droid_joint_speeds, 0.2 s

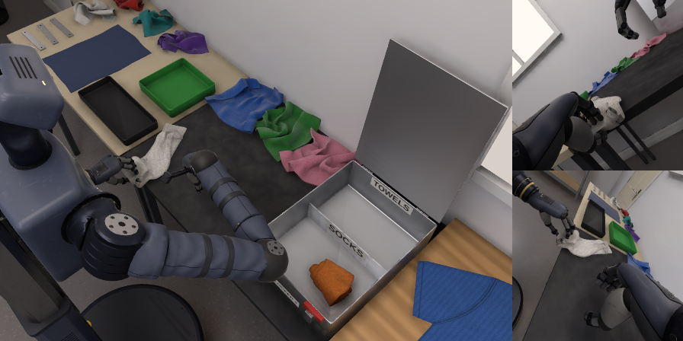R joints 57 33 -82 115 54 -56 11, 404 18 914, 0 0 -100, 33 94 0, 50, tips 15 14 124, 21 80 125, 4 79 125, -13 80 121, -28 82 109. L joints -28 58 -48 121 -77 -58 115, 304 247 813, 57 -1 -82, -82 2 -57, 19, tips 15 -31 124, 21 -65 126, 4 -65 125, -13 -59 122, -28 -60 109. Torso joints 762. Base. Camera -26 -738 2062, 41 46 -79, 73 -68 -1

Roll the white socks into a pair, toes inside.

[0.00, 0.00, 0.00, 0.00, 0.00, 0.00, 0.00, 0.47, 0.000, 0.000, 0.000, 0.000, 0.000, 0.000, 0.000, 0.000, 0.000, 0.000, 0.000, 0.000, 0.000, 0.000, 0.000, 0.05, 0.14, 0.08, 0.26, 0.63, 0.12, -0.40, 1.00, 0.004, -0.080, -0.025, -0.005, 0.047, -0.013, 0.000, 0.023, -0.005, 0.000, 0.000, 0.000, 0.000, 0.000, 0.000, 0.000, 0.000, 0.000, 0.00]
